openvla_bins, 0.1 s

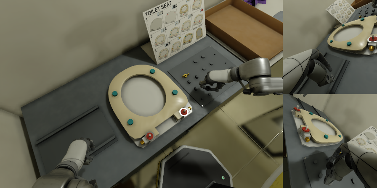R 350 -28 753, 2 44 90, -93 -31 17, 11, tips 17 31 122, 18 70 123, 7 47 69, -11 46 61. L -198 235 570, 4 46 89, 7 89 -46, 5, tips 16 -35 135, 17 -65 135, 7 -47 81, -11 -43 71. Base. Camera 711, -4 -46 -89

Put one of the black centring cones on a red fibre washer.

112 135 115 127 127 125 0 128 128 128 128 128 128 128 128 128 128 128 128 128 128 128 128 128 128 12 128 128 128 128 128 128 128 128 128 128 128 128 128 128 128
